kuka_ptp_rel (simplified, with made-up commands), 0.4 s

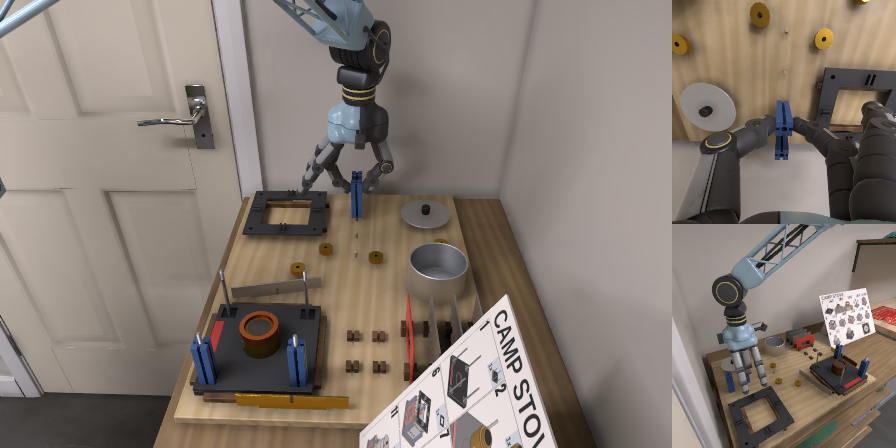R joints -9 59 35 80 -37 54 -119, 741 391 106, -2 0 -100, -99 12 2, 15, tips 0 -21 175, 30 107 171, 0 18 177, -30 102 173. Torso joints 588. Base. Camera 646 -483 634, 5 81 -58, 100 -7 -2

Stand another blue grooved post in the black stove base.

PTP_REL {A1 6.24, A2 -7.08, A3 1.47, A4 9.57, A5 1.15, A6 -1.89, A7 -1.49}
GRIP(0.3)
SET_index({index_x 0.0, index_y -6.0, index_z 3.2})
SET_ring({ring_x 0.0, ring_y -3.4, ring_z 1.0})
